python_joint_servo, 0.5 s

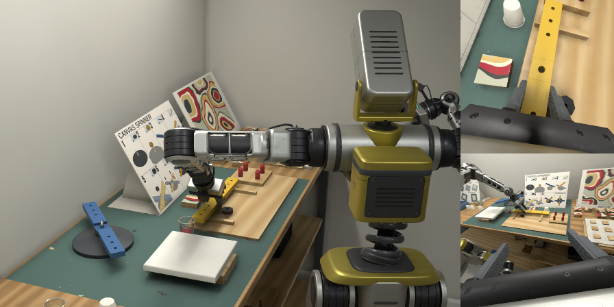R joints 46 38 -18 94 -67 87 -57, 465 -139 275, 0 94 -34, 99 4 11, 110. L joints 64 102 -97 113 -88 23 -16, 363 439 33, 54 -20 -82, -35 -94 0, 39. Torso joints 388. Base. Camera -1421 424 877, 94 -2 -35, -2 -100 1
right.servo_j([0.799, 0.669, -0.309, 1.632, -1.168, 1.513, -0.987])
right.gripper.move(0.110)
left.servo_j([1.109, 1.784, -1.687, 1.978, -1.531, 0.407, -0.280])
left.gripper.move(0.039)
torso.move(0.388)
base.move(0.000, 0.000, 0.000)

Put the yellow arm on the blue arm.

right.servo_j([0.802, 0.669, -0.309, 1.632, -1.167, 1.514, -0.984])
left.servo_j([1.177, 1.904, -1.564, 2.146, -1.790, 0.587, 0.196])
left.gripper.move(0.000)
torso.move(0.387)
